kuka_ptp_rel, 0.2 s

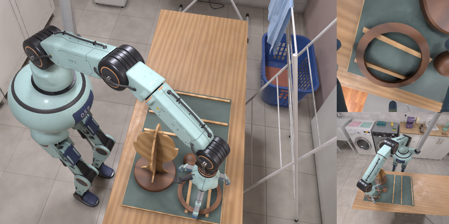R joints 15 57 53 2 64 -113, 636 -178 915, -1 0 -100, -12 99 0, 142, tips 0 -96 138, 83 48 138, -83 48 138. Torso joints 301. Base. Camera 658 -655 1977, -18 56 -81, 93 37 5

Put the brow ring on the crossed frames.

PTP_REL {A1 -0.03, A2 0.88, A3 0.13, A4 0.01, A5 -1.01, A6 0.01}
